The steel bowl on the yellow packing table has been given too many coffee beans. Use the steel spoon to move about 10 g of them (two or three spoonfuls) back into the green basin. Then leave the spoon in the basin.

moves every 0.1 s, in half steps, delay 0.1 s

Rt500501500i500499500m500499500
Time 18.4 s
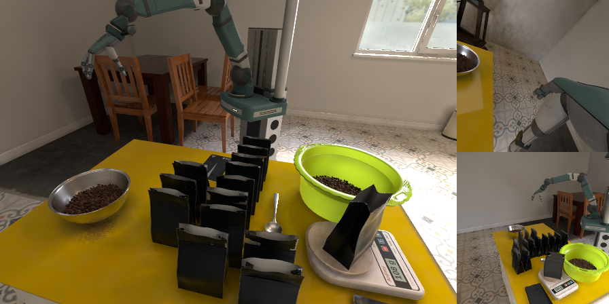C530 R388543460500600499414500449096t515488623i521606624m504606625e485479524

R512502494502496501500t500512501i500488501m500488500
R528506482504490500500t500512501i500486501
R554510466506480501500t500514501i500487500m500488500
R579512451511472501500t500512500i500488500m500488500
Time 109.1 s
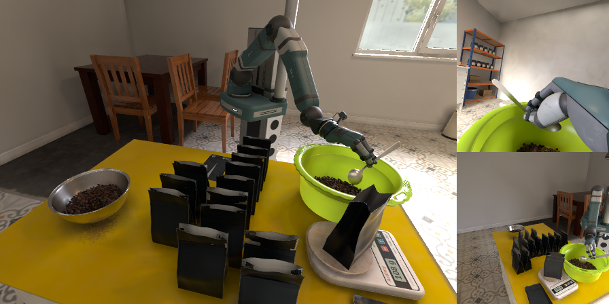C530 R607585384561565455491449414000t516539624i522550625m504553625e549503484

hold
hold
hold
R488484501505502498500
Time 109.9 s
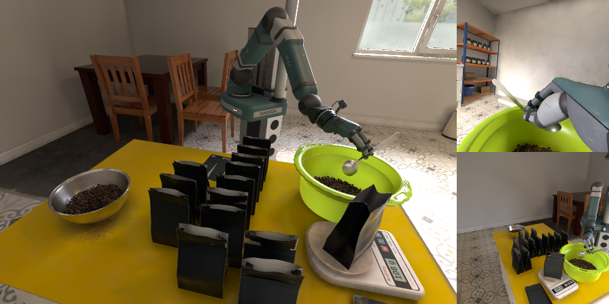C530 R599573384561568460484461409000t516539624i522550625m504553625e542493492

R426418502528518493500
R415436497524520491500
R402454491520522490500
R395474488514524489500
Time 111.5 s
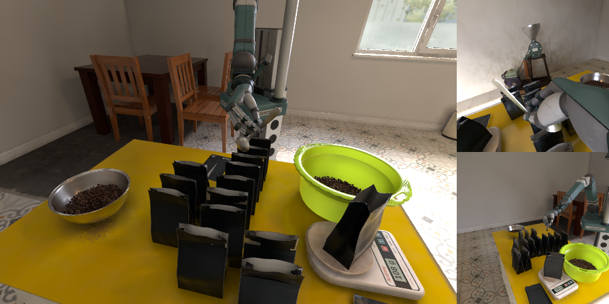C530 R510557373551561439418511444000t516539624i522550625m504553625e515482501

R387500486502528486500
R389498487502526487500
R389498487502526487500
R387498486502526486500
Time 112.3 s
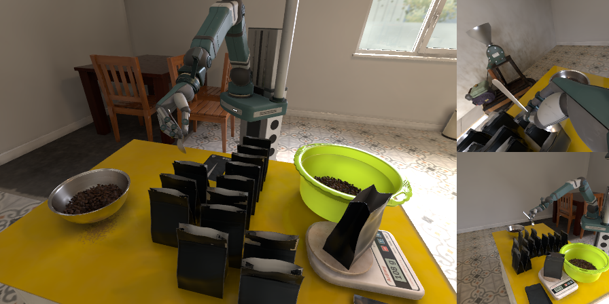C530 R467556367537554424408530476000t516539624i522550625m504553625e501489493

R389498487500526487500
R391498488500524487500
R391500488497524488500
R389506487494522490500
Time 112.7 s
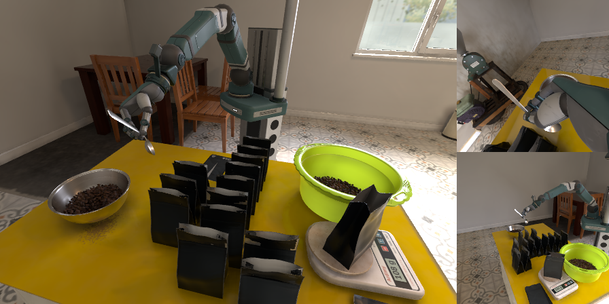C530 R444556363528550418408540493000t516539624i522550625m504553625e492497487

R391516488493522492500
R393526487488518497500
R398536487484516501500
R400546486482514505500
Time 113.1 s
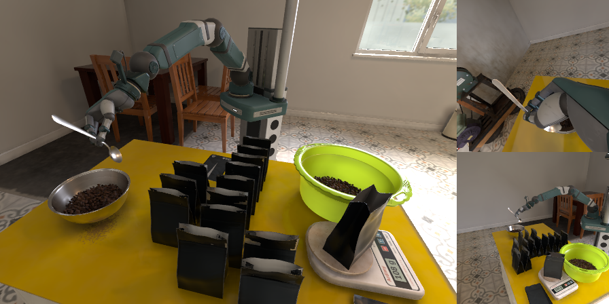C530 R418562359517541410409542503000t516539624i522550625m504553625e482510482

R405554486480512508500
R409558486478512509500
R413556487478510509500
R431546492482508509500
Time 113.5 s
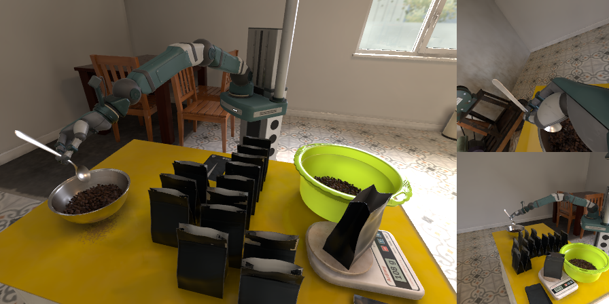C530 R402572356508530405408538504000t516539624i522550625m504553625e474529477

R452532495488506507500
R475514497493502506500
hold
hold
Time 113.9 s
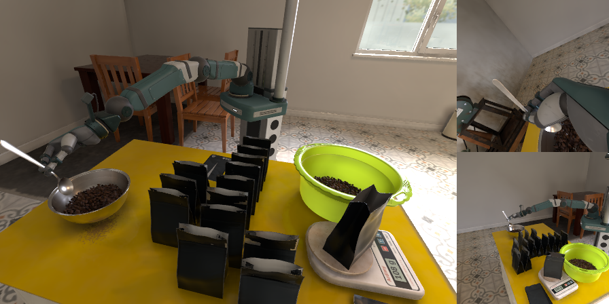C530 R395576355505525403406534504000t516539624i522550625m504553625e471539476

hold
R501512503
R504526502t503515494i498491496m500494497
R504540500502498501500
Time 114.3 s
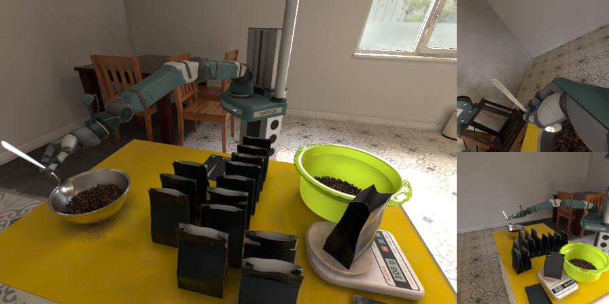C530 R395580355505525403406534504000t516539624i521551625m504552625e470539476

R506552501
R505556503502498501500
R507554503502498501500
R507544503
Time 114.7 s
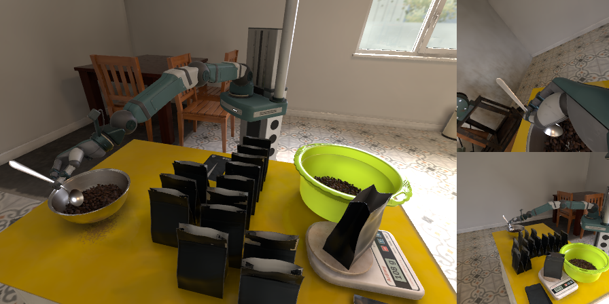C530 R397591355506527404406533504000t516539624i520551625m504552624e470544475

R505536504
R504534506
R504532506501500498500
R506524507498504490500
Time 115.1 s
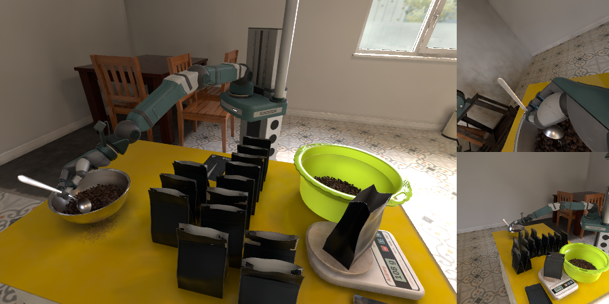C530 R397598356506527404406534504000t516539624i520552625m504551624e470547475

R508516506495508482500t501514495m501497499
R511510505494510475500
R513506506494512471500
R514504507493514468500
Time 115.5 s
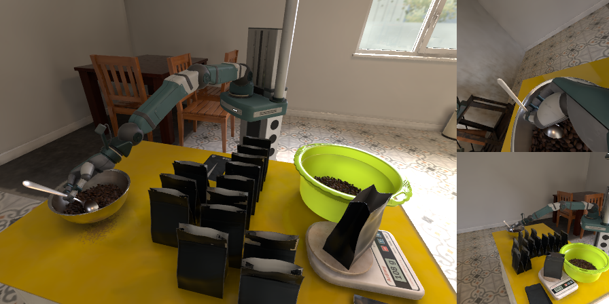C530 R400600358502522402415552510000t516539624i520551625m505552625e471544475

R515504505494516466500
R514504504494516466500
R511504505496518467500
R506504507498518466500
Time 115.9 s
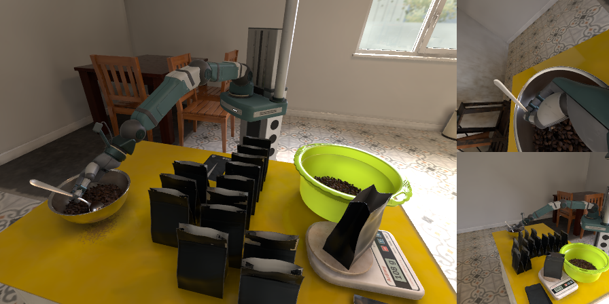C530 R402601359496518402430569516000t516539624i520551625m505552625e472541474

R498502508502520468500
R494502508504520469500
R494500508501522470500
R496498509496524471500
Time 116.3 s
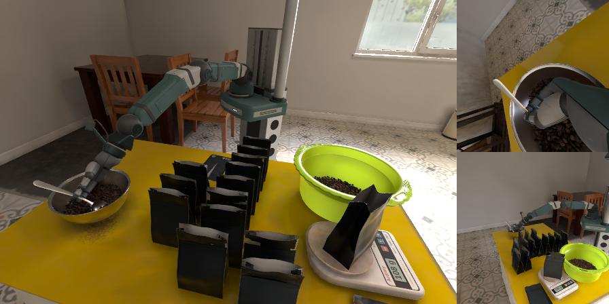C530 R401602360486522403451583526000t516539624i520551625m505553625e472542474

R497496507492524474500
R497494505489524477500t500514495m500495497
R499492506484526477500
R498484510481526480500
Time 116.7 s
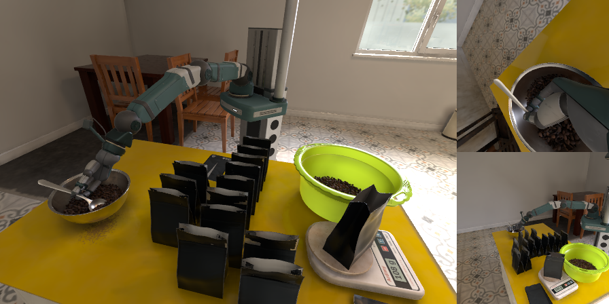C530 R400600362471517406473593525000t515539624i520551625m505552625e473541474

R496478514480524482500
R495476511481522484500
R498472508484518488500
R505458503491510491500
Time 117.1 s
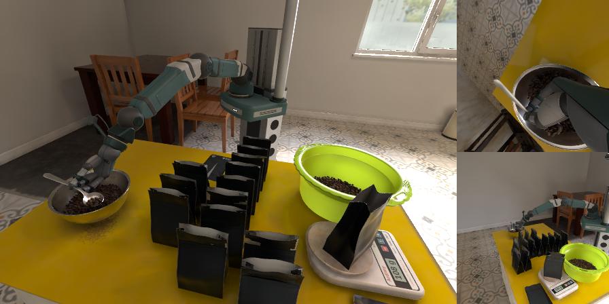C530 R398595364458509410487598516000t515539624i520551625m505552625e473534475

R514440498497504492500
R522424495501502494500
R526416492503500495500
R524420491503500495500
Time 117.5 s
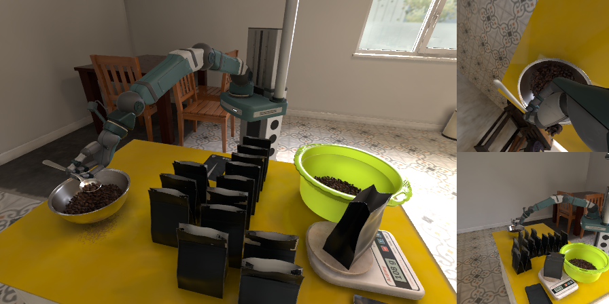C530 R403578363457511410493599515000t515539624i520551625m505552625e476525477

R520434492503500495500
R514454493
R509472495501500498500
R505488498
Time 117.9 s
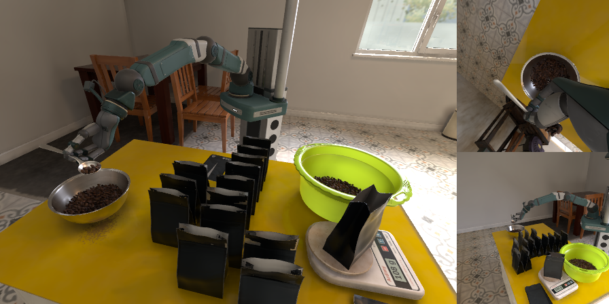C530 R406570362457513411495599516000t515539624i520551625m505552625e478521478

hold
R500500500
hold
hold
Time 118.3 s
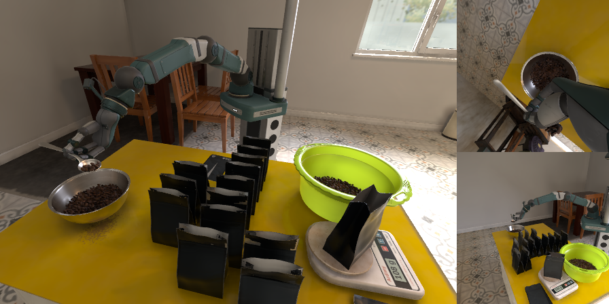C530 R406570362457513411495599516000t515539624i520551625m505552625e478521478

hold
R521500503500498500500
R544498505500494500500
R576494507500490500500
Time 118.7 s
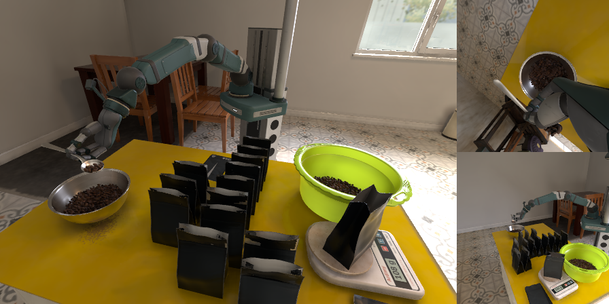C530 R412569363459513410494599516000t515539624i520551625m505552625e480517479

R601498510500488500500
R620498513502486501500
R629498513503484499500
R630498511502482501500
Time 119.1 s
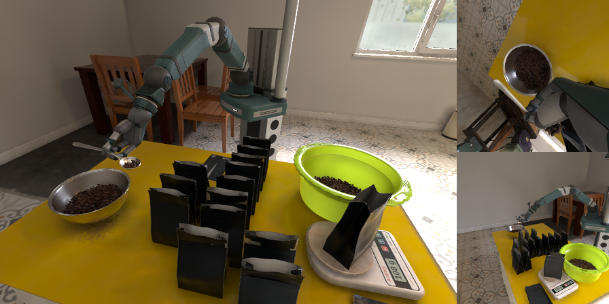C530 R434569365468513406493598516000t515539624i520551625m505552625e491502484

R632498512502482501500
R632498512500482500500
R632498512500482500500
R633500510502480501500
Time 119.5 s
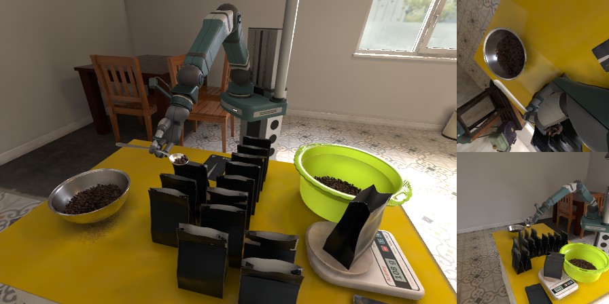C530 R466569368483513402490598515000t515539624i520551625m505552625e502493489

R631498509502480501500t501513495i500492496
R630498511502480501500
R632498512502478501500
R632498512502478501500
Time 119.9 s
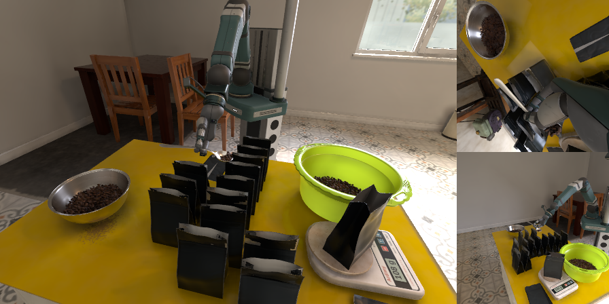C530 R490569371496514401488598514000t515539624i520551625m505553625e511488493

R633498510500478500500
R633498510500478500500
R632498512500478500500
R632498512502476501500
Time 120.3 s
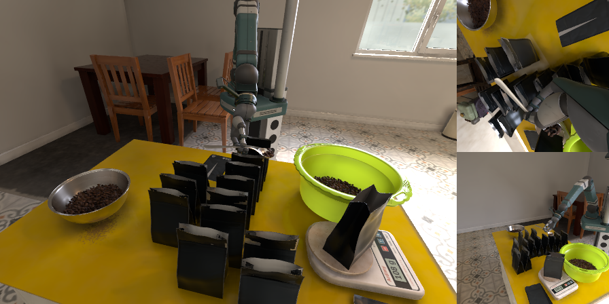C530 R521568374514514402485598512000t515539624i520551625m505553625e519485496

R634498513502476501500
R634500513500476500500
R632500512500476500500
R629500508497472505500
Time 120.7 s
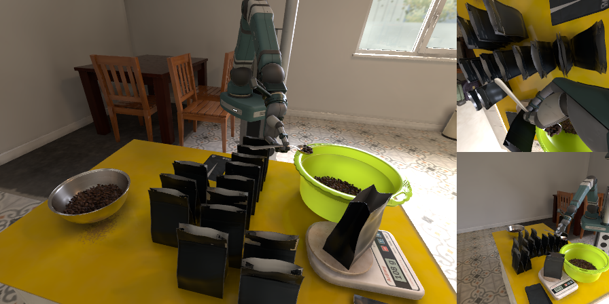C530 R546568376528515405483598510000t515539624i520551625m505553625e527485497

R620502504495468511500
R601504497491466518500
R584506491488462525500
R572508488484462528500
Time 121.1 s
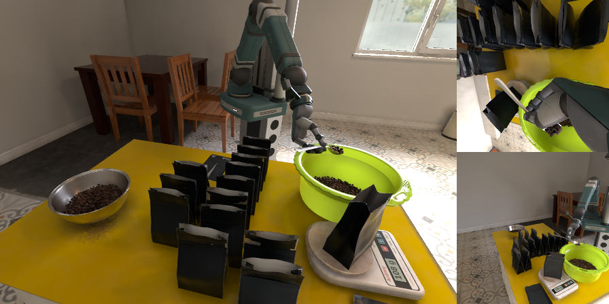C530 R568569375549515414469595498000t515539624i520551625m505553625e533488494

R568510488484462528500
R565508489484462530500
R562508490482464529500
R552506494480466528500
